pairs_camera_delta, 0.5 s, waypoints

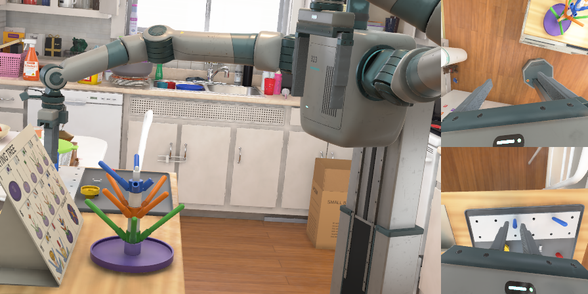R -518 43 2066, -9 97 22, 9 -21 97, 32. L 187 -99 1324, -9 97 22, -42 -23 88, 128. Camera 1519, 9 -97 -22

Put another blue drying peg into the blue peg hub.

R: position x=-3 y=+32 z=+7 rotation rx=+0.0 ry=+0.2 rz=+0.1 | L: position x=+0 y=+0 z=+0 rotation rx=+0.0 ry=+0.0 rz=+0.1
